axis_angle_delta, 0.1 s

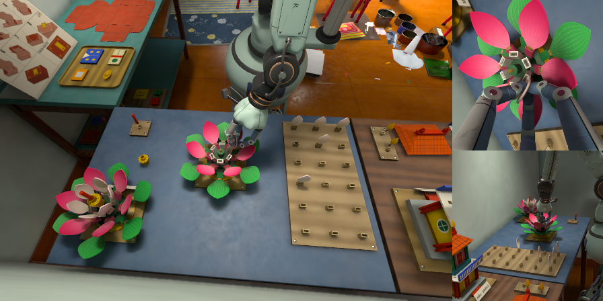R 343 -105 119, 22 -35 -91, -45 79 -41, 0, tips 0 -9 147, 6 5 145, -6 5 145. Base. Camera 687 -99 652, -50 -5 -86, -7 100 -1

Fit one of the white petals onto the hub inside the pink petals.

position: 0.0 0.0 0.0; gripper: 0.1; thumb: 0.0 0.5 -0.2; index: -0.4 -0.3 -0.2; middle: 0.4 -0.3 -0.2
base: 0.0 0.0 0.0
